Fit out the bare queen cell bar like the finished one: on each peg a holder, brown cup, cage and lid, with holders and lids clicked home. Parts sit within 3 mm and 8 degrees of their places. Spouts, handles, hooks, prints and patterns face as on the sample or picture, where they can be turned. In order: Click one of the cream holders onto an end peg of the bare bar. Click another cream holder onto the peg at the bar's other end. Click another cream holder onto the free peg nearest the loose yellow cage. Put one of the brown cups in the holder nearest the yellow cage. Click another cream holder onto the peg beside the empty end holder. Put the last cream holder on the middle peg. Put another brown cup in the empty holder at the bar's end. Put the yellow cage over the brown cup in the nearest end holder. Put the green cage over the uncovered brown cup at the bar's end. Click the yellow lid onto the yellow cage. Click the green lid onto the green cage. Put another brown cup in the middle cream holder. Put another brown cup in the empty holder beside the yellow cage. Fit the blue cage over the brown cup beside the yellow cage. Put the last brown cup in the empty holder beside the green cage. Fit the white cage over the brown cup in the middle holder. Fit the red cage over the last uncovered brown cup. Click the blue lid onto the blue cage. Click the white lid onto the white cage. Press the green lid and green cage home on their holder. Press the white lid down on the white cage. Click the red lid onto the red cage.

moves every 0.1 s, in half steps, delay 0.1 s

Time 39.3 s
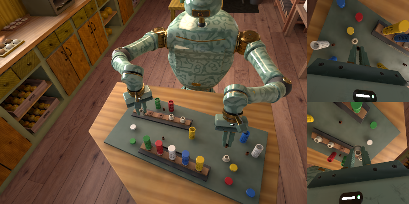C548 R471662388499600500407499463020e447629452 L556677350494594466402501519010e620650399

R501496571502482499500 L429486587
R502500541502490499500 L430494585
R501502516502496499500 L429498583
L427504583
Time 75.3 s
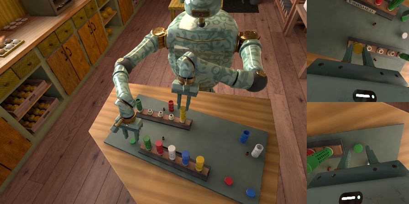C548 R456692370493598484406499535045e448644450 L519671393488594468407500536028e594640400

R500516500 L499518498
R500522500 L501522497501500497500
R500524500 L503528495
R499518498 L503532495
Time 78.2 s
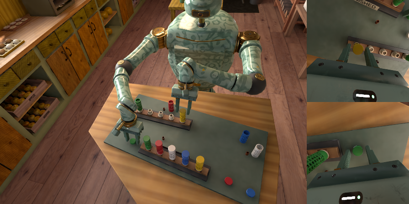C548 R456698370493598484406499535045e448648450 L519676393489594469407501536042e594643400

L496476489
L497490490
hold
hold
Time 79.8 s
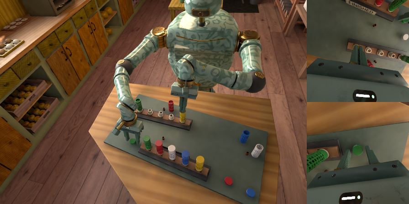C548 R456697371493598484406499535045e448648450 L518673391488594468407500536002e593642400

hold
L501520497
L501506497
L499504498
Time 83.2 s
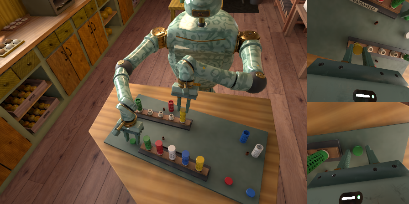C548 R456697370493598484406499535045e448648450 L519674393489594469407501536028e594642400

hold
hold
R501498502
R501494502 L500496500
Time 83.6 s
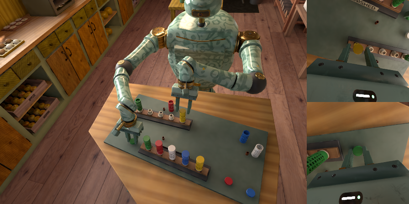C548 R455697370493598484406499535028e449648450 L519676393489594469407501536043e594643400

R501474502500500500490 L502482499500498500500
R501446502 L506466498500496500500
R504416511e494452506 L518462490500490500500
R506400525e485442513 L533470479502482499485
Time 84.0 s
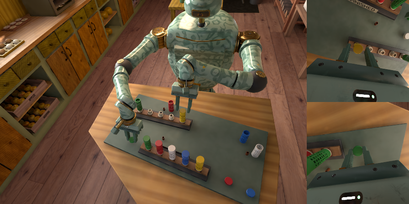C548 R456690370493598484406499535028e448642450 L520671392490594469406501534043e595638400

R509408550 L550480466504470499500
R512426572 L562490458504462499500e542480495
R515446590 L569498453504458501500
R517460602 L573506450504456501500
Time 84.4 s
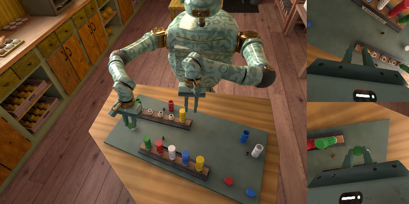C548 R458672381493598483407499535028e439633460 L531668384498595470401501511028e604633399

R519476607 L572514450506456500500
R518486605 L572520450506456500500
R518500597 L573524450504456501500
R515510583 L571528453504456501500
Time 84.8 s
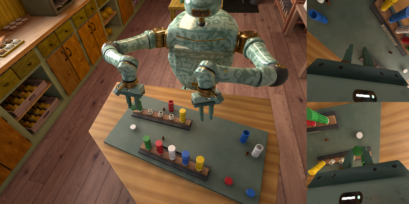C548 R461667403493598482406499535028e429630474 L546671374506596474402501478028e614633399

R511516562 L571530453504456501500
R506516538 L571532451504456501500
R503512518 L571534451505456503500
L571536451503456503500
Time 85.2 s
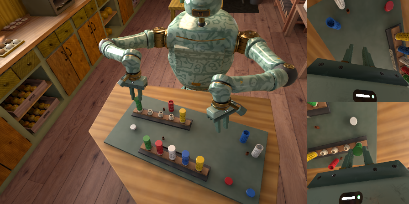C548 R463670414493598483406499535028e426631480 L562678363513597481415501448028e622636399

L571536453503456503500e530526503
R501500502 L569536453503458503500
L562534456503462503500
L553534463501466504500
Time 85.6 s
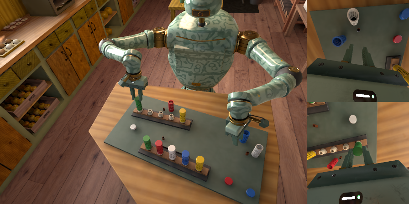C548 R463670414493598484406499535028e426631480 L575685354515598488433501426028e627640399

L537530476501476502500
L522522485501486502500
L510512493
hold
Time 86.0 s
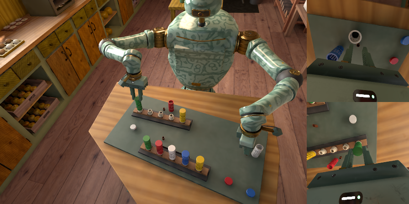C548 R463670414493598483406499535028e426631480 L583692348515599492448501414028e629643400

hold
hold
R501506502 L501506502
R501514502 L501512502
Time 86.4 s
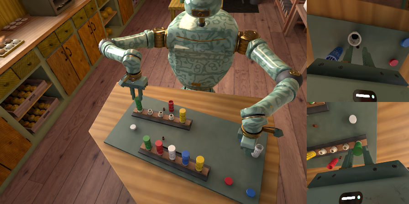C548 R463671414493598484406499535028e426632480 L584693348515599492448501415028e629644400

R500516500 L498516501
R500518500 L498518501
R498522501 L498516501
R498524501 L499510498
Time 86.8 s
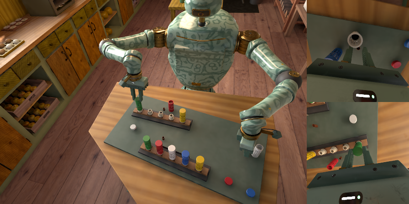C548 R464672414493598483407500536028e425632480 L584697348515599492448501415028e629646400

hold
L498500501
hold
hold
hold
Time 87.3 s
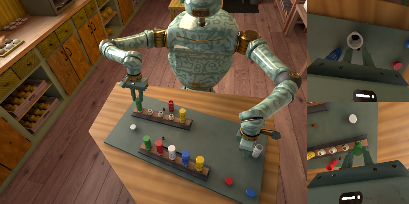C548 R464673414493598483407500535028e425633481 L583697348515599492448501415028e629646400

hold
L499500498
hold
L497500499
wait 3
R500506500
R500500500500500500514
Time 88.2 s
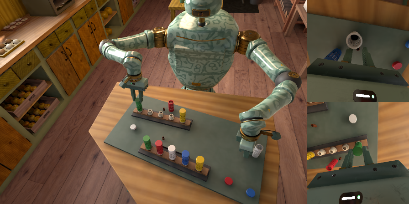C548 R464673414493598483407500535028e425633480 L583697347515599492448501415028e629646400

hold
R501498502
hold
hold
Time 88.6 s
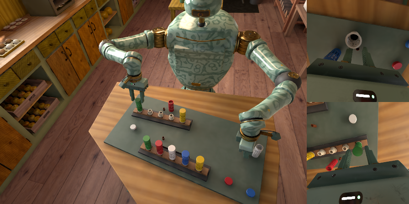C548 R464673414493598483407500535042e425633481 L583697347515599492448501415028e629646400

R500494500
R499486498
R498484492
R495486489
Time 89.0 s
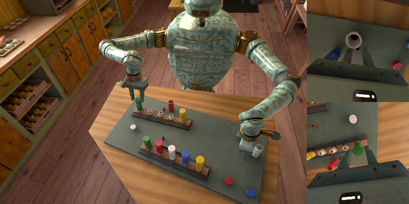C548 R464671414493598483407500535042e426632480 L583697347515599492448501415028e629646400

R495490491
hold
hold
R501500502500500500465
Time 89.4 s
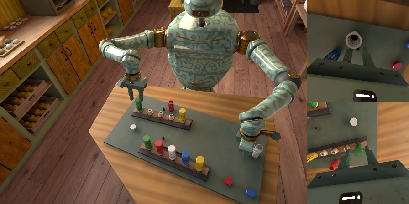C548 R463670412493598483407500535042e426631479 L583697347515599492448501415028e629646400

hold
hold
hold
R500500500
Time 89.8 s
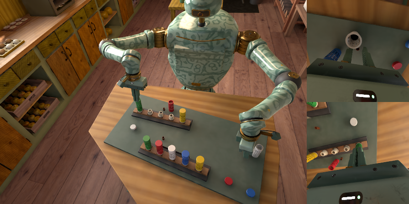C548 R463670412493598483407500535003e426631479 L583697347515599492448501415028e629646400

R500506500
R500512500
R501518502
R500528500
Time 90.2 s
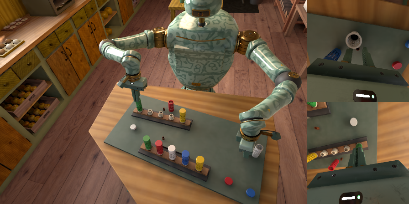C548 R463670412493598482407500536003e426632479 L583697347515599492448501415028e629646400

R500534500
R500536500
R500536500
R498534501
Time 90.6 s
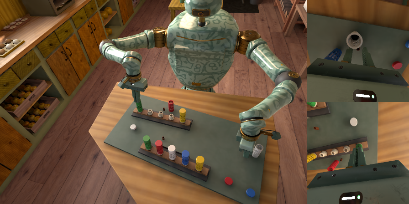C548 R463672412493598482407500536003e426633479 L583697348515599492448501415028e629646400

R498520501
R498506501
R500504500
R501504502
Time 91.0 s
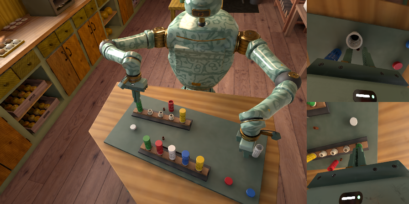C548 R463672412493598483407500536003e426633479 L583698347515599492448501415028e629646400

hold
hold
R501498502
R501492502500500500538
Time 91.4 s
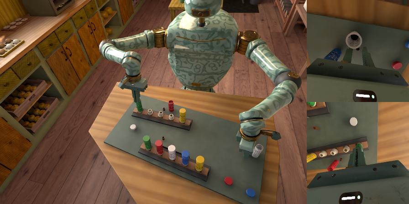C548 R463672412493598483407500535003e426633479 L583697347515599492448501415028e629646400

hold
hold
hold
R501500502
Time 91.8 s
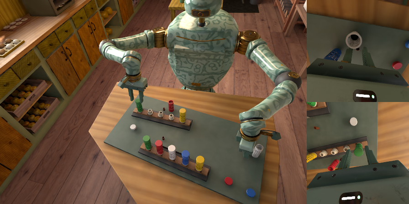C548 R463671412493598483407500536041e426632479 L583697347515599492448501415028e629646400

R502508508
R507516515
R506516513
R502512506
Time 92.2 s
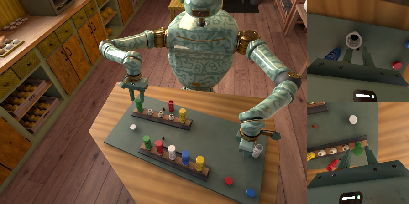C548 R464674414493598483406500535041e425633480 L583697347515599492448501415028e629646400

hold
hold
R500500500500500500480
hold
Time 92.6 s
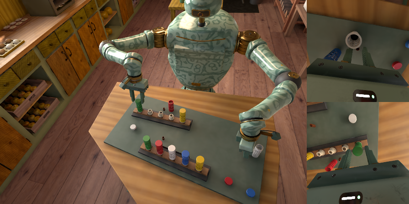C548 R464674414493598483407500536028e425634480 L583697347515599492448501415028e629646400

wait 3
R501500502500500500490
hold
hold
R500496500
R500492500
hold
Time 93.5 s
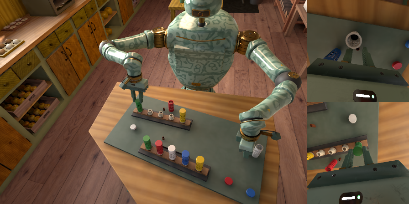C548 R463674414493598483407500536027e425633480 L583697347515599492448501415028e629646400

hold
hold
R501504502 L500498500500498500480
R501508502500500500515
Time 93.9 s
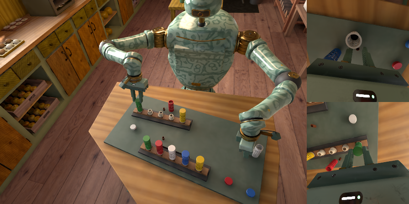C548 R464674414493598483407500536027e425634480 L583697347515599492448501414011e629646400

hold
hold
L501500502500500500497
R500496500 L499496503500502500500
R499480498 L492476507500504500500
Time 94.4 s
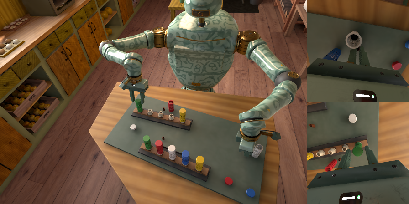C548 R463675414493598483407500536042e425634480 L583697347515599492448501414010e629646400

R498464492 L481454512500508500500
R494460475 L462440525500516500500
R488464454500500500485 L442436537500522500500
R480468429 L428438545500528500500
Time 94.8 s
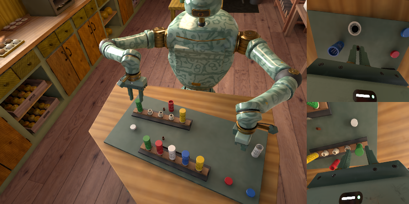C548 R463668410493598483407500536041e427631478 L577687351514599491441501419010e627642400

R475472412 L419442550500530500500
R473476399 L416448553500532500500
R474480395 L416452553500532500500
R476484403 L416454553502534499500
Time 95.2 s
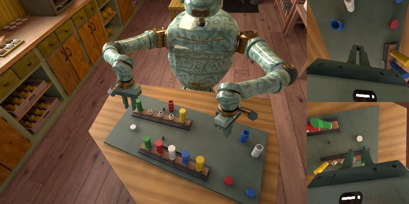C548 R456662388494599484407500536027e438629462 L558674363511598487423501436010e617632399

R479488419 L414458554502534499500
R484492442 L415462556500532500500
R489498466 L415468556501532502500
R495498485 L417474555501532502500
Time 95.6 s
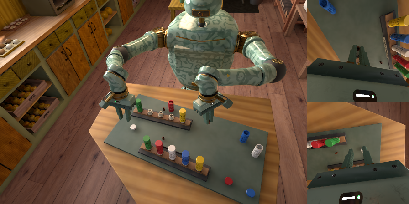C548 R453661375494599484407500536027e448628452 L539667374508599485410501457010e604627400

R498498494499500503500 L416480553500532500500
L414488554500534500500
L417498555501534502500
R501500502 L417510555501532502500e430524518
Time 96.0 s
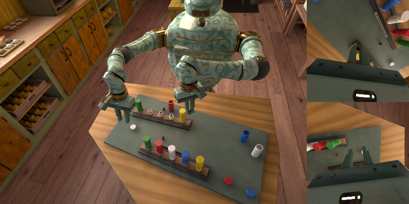C548 R453660374493598484407499535027e449628451 L521664385504599484402501481010e589626403

L416522553500532500500
L416536553500532500500
L416548553499532503500
L424556551499530503500
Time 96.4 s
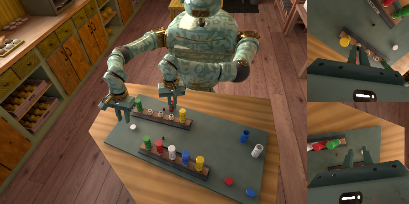C548 R453661374493598484407499536027e449628451 L503671397500599484400501504010e573634409

L436556543498524501500
L454550529501518502500
L472540517501512502500
L490522507
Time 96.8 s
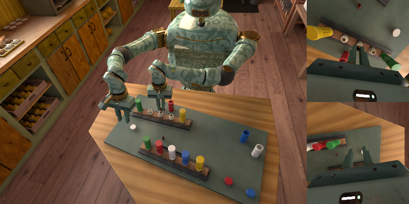C548 R453661374493598484407499536027e449628451 L492682404498599484402501519010e565642414

hold
hold
hold
hold
hold
